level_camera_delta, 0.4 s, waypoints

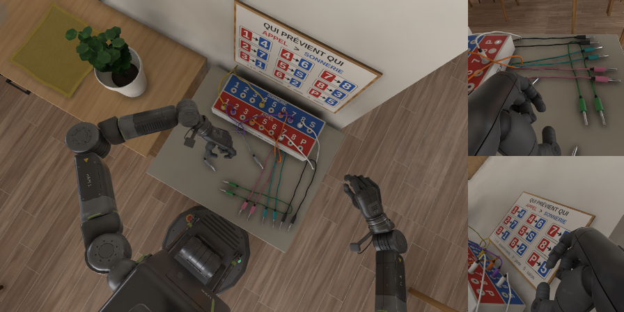R 361 853 55, -34 60 72, -27 -80 54, 10, tips 17 29 106, 18 65 108, 6 43 74, -10 41 66, -21 39 60. L -46 951 141, -4 86 -50, -100 -1 7, 11, tips 17 -29 107, 18 -66 108, 6 -43 74, -10 -40 66, -21 -39 60. Base. Camera 1050, 0 99 15, 100 0 0

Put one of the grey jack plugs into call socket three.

R500500500500500500501t500500500i499500500m500500500r500500500l499500500 L561496528501465500501t500500500i500500500m500500500r500500500l500500500 B500500500
